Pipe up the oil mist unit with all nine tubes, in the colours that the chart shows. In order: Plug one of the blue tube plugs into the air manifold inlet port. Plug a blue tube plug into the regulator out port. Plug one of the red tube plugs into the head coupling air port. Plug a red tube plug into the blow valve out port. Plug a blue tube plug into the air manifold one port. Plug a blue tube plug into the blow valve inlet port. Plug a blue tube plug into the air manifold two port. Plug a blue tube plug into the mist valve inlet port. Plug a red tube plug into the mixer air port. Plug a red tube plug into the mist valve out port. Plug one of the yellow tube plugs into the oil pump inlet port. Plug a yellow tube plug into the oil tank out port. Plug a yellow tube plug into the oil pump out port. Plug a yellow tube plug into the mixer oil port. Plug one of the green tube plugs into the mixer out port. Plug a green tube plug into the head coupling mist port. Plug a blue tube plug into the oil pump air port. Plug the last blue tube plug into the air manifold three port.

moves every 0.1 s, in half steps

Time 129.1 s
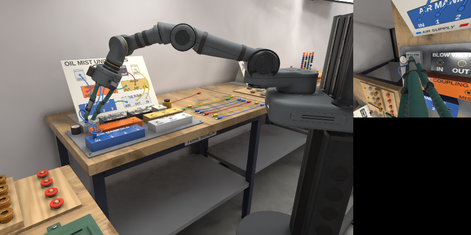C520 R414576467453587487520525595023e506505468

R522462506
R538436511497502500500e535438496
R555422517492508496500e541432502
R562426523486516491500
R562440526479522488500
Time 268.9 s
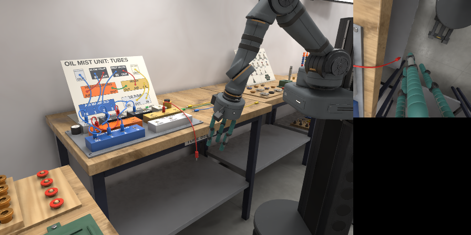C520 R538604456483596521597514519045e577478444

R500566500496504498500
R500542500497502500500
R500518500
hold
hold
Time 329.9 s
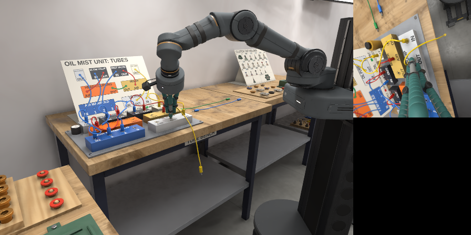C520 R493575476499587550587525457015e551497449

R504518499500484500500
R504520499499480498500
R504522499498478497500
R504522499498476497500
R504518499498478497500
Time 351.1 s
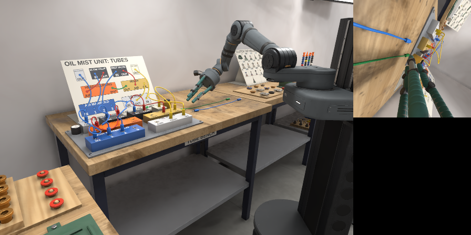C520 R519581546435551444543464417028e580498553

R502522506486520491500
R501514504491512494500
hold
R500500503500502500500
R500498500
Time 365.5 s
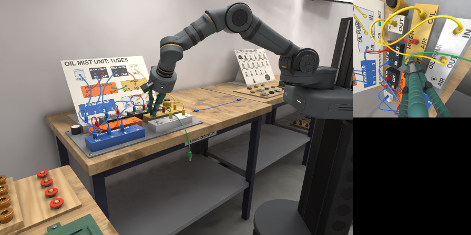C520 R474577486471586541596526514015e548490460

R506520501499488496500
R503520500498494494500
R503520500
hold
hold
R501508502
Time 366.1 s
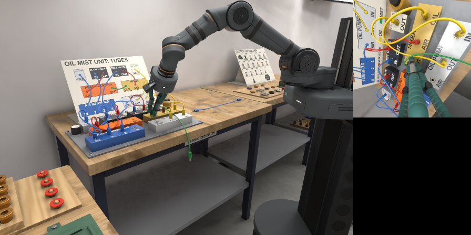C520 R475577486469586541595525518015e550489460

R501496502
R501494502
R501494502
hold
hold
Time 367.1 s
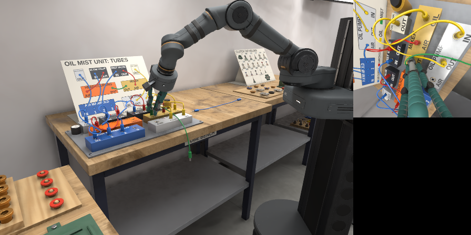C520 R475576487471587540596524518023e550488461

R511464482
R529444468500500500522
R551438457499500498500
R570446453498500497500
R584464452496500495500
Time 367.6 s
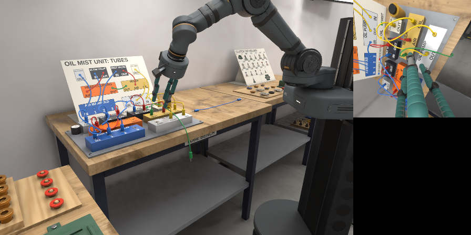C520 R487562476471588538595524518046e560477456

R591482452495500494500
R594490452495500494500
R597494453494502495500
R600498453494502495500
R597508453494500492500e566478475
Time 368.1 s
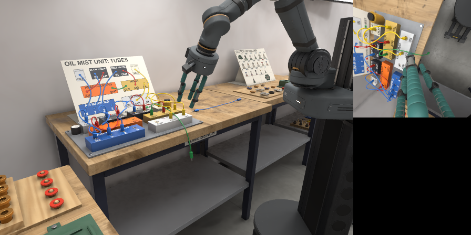C520 R512560464473591533596522518046e580465451

R594520452494500492500
R587540455494500492500
R575562464492500493500
R555582474491500492500
R537594483492500493500
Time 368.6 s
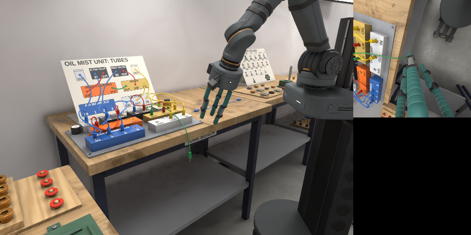C520 R531573454478594527597518517046e589464445

R520604490492500493500
R509606496494500495500
R502604499494498495500
R502600499495498496500
R502586499493498498500
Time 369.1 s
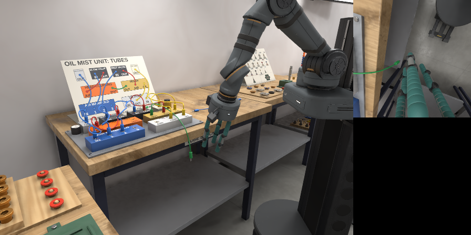C520 R534604453484596522598513517046e574479442

R502568499
R500544500497500500500
R499518498
hold
hold
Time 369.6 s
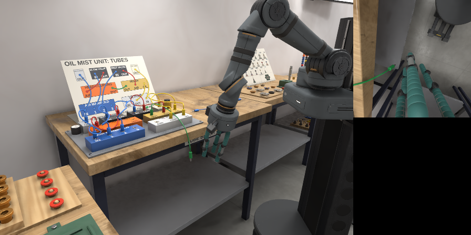C520 R533612453484597520598513517046e570487441

hold
R469502498498500501507
R440504497
R424506505498500501500
R422504513500500503493
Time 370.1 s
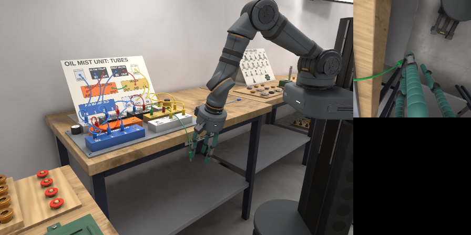C520 R523612453483597520598513517053e563489443

R441502521
R462502526
R482502519
hold
hold
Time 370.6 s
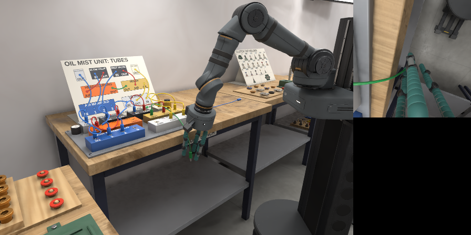C520 R514613457483596520598514517045e557491447

R502498499500500500487
R500500500
hold
hold
R500500500500500500489
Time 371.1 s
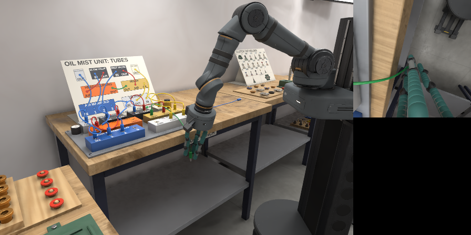C520 R514613457483597520598514517031e557491447

hold
hold
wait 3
R502498499
R503498498
hold
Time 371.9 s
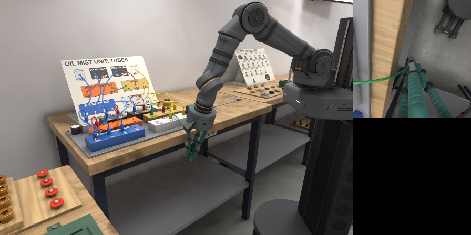C520 R514612457483597520598514517021e557491447

R502500499
hold
R502500499500500500480
hold
R500502500
hold
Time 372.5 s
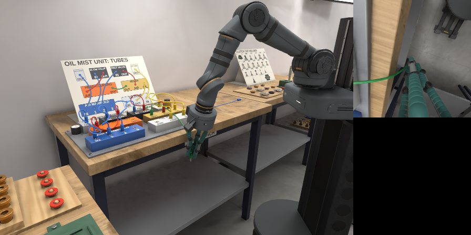C520 R515613457483597520598514517017e558491447

hold
hold
hold
hold
hold
R500498500
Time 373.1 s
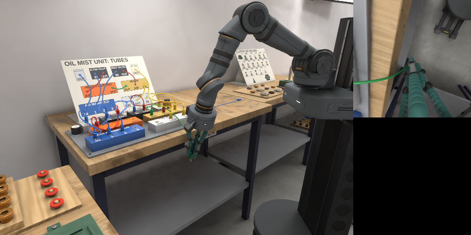C520 R515613457483597520598514517016e558491447

hold
hold
hold
R503472488
R506440478
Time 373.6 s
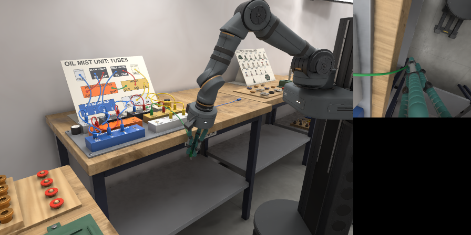C520 R515610456482596520598514517016e559489446

R502412479500496500500
R493400488500496500500
R482394499500494500500
R474394509503492500500
R468394517503490500500
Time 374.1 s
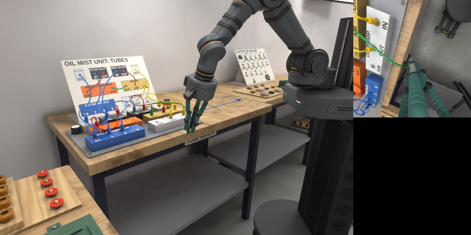C520 R511581454480596520596516523016e569473449

R464396522503488500500
R462398526503488500500
R459396525501488502500
R459398525501490502500
R460398527503490500500
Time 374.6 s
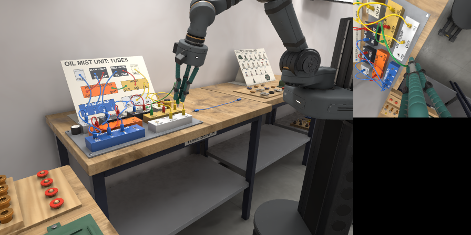C520 R502553460477595519593516533016e574466457

R460398527504488502500
R459398528502488503500
R457402537502486503500
R454414549503486500500
R451442571504486502500
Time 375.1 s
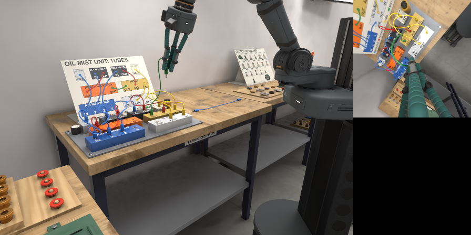C520 R491528471473595518588517544016e569466465

R448478584502484503500
R441522569502484503500
R437560539504484505500
R437584499504486505500
R444590475502490503500
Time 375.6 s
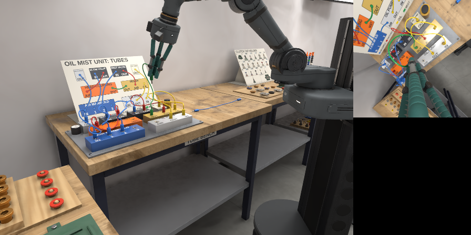C520 R476540481470594517581516556016e558472473

R445590463502492503500
R444592465501492504500
R444590472501492504500
R446586481
R453570490
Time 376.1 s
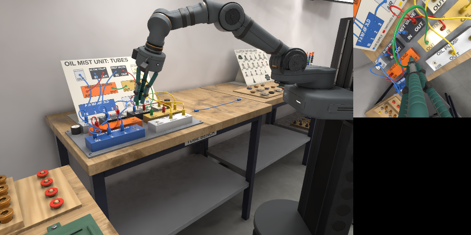C520 R462564474468593517578516560016e545488469

R462554496500498503500
R477528500
hold
hold
R502500499
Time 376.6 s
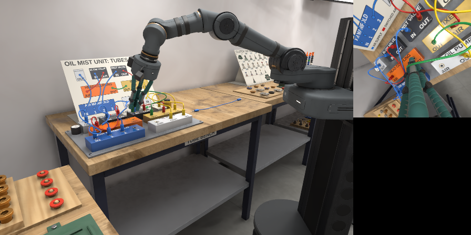C520 R458569474466593516577517561016e541496469

R500502500
hold
hold
hold
hold
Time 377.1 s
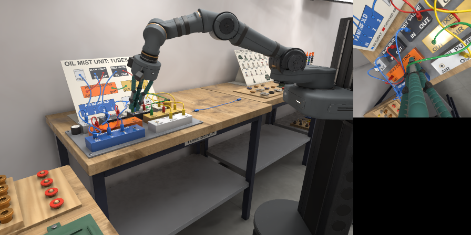C520 R458569474466593516577517561016e541496469

R500510497
R501518494
R500520497
R500516500
R500514503
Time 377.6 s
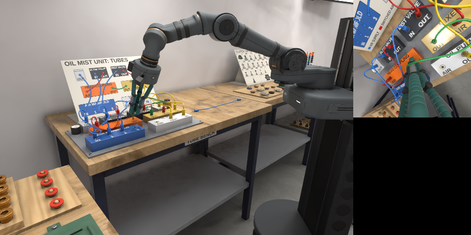C520 R458573474467593516577517561016e541497468

R500512503
R500510503
R500508500
hold
R500506500
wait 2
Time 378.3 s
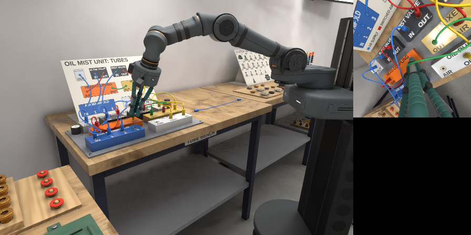C520 R458575474466593516577517561016e540497468

R500510500499498498500
R503516500499494498500
R503520500500488500500
R504518502500482500500
R504520502500480497500
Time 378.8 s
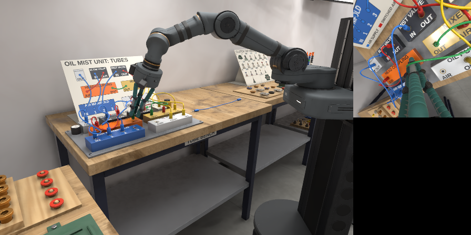C520 R458576474464592514573518566016e542494469

R504524502499478496500
R504524502499476496500
R504524502499476496500
R506520501501482494500
R506520501501488494500
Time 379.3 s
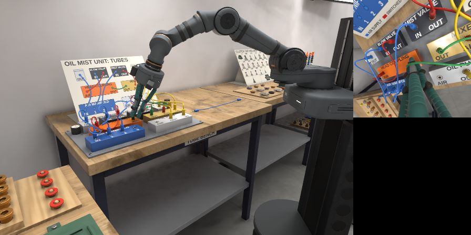C520 R458577475461592506556519580016e542492473

R506520501501492494500
hold
hold
R504508499
R502498499
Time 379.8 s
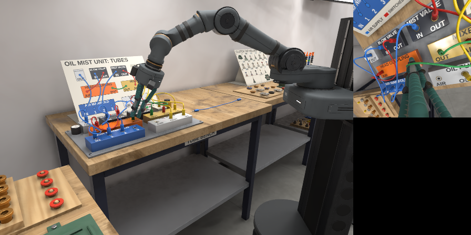C520 R458577475461592505554519582015e542491474

R502494499
hold
hold
R502496499500500500510
R502496499500500500508
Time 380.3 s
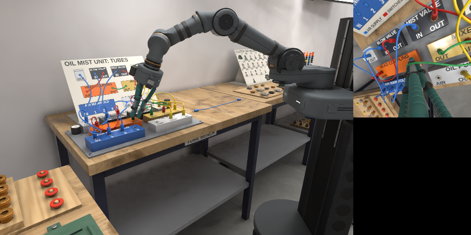C520 R458577475463593505554517582019e542492474

R500496500
hold
R504498502500500500505
R528488497
R552472493
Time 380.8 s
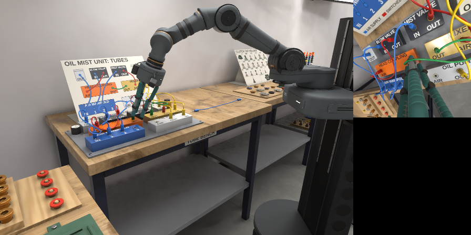C520 R462575474463593505554517582028e544489474

R563446491
R561426495499502498500
R553420508491510494500
R548426521484520492500
R541440532478526491500
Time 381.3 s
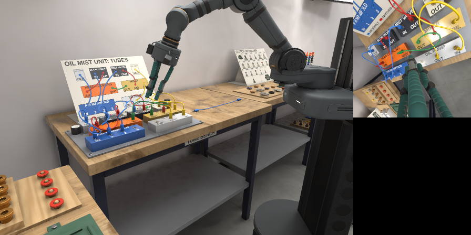C520 R475558475464593502560522577028e558472475

R536458535476526491500
R535472536473528490500
R534480539473528490500
R535488541476528491500
R537492540476528491500
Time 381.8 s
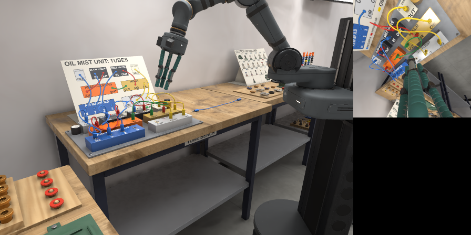C520 R486550486470594487580532550028e564467486

R539498539476528491500
R537500543475526494500
R537504543474526492500
R538504541476526491500
R539506543476528491500
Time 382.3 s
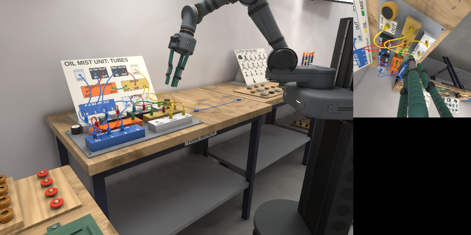C520 R496550497471592473592535520028e569464497

R538506541475528494500
R539506543475526494500
R539506543476526491500
R537506543476528491500
R537508543476528491500
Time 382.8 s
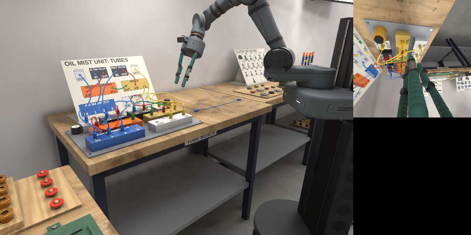C520 R507552508468586460595529488028e574463508

R539506543476526491500
R539506543475526494500
R537508543475526494500
R537510543476526491500
R535512541476526491500
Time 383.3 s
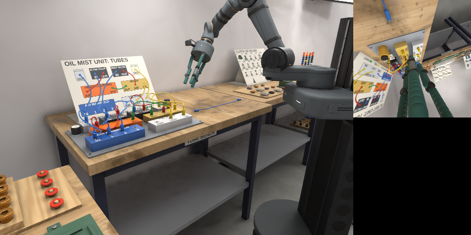C520 R517554520463578449590517459028e578464520

R534516539477528492500
R532520536477528492500
R531524534477526492500
R530528533475526494500
R528532531474528492500
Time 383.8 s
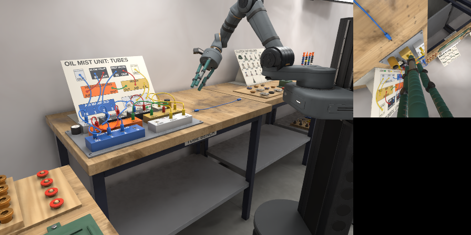C520 R525560529455569444578501438028e582468534

R526536531476528491500
R526540531477526492500
R523542528477526492500
R523544528477528492500
R522546526477528492500
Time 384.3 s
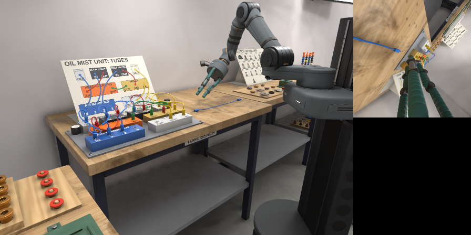C520 R531570536444559442560479422028e585477550

R522546526477528492500
R522544526477526492500
R521542524480524493500
R516536521482520493500
R511526514488516494500
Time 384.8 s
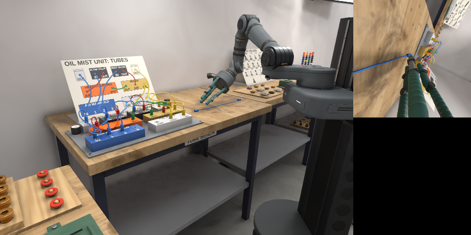C520 R537582543434550444538458417028e590489564

R506514508495508496500
hold
hold
hold
R482508483500504500500
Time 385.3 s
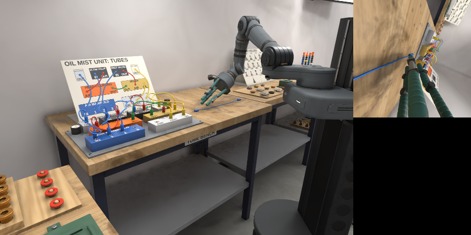C520 R537584544433550445535457417028e591491566

R465516466500508500500
R459520458
R464518465
R476514478
R487512490
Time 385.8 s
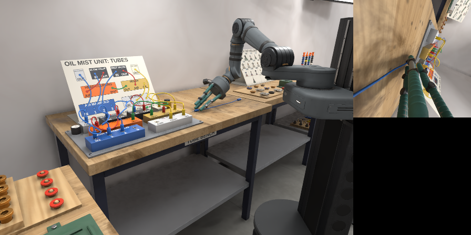C520 R528588536431550447533457416028e584494561

R496510498
R500508500
hold
R502506499502500499497
hold
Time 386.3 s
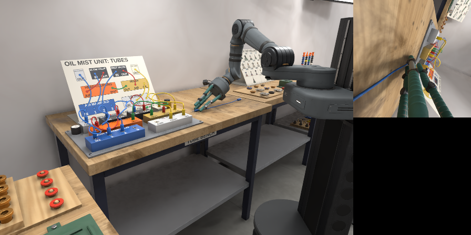C520 R528589535431550448533457416026e583495561

hold
R502504499499500498500
hold
hold
R502506499500498497497
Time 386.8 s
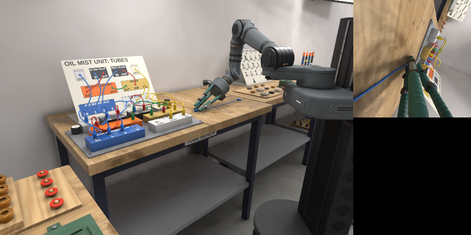C520 R528589536430549448532457416025e583496561

R502506499500500497493
R503506500
R503506498
hold
R505506496499498498482
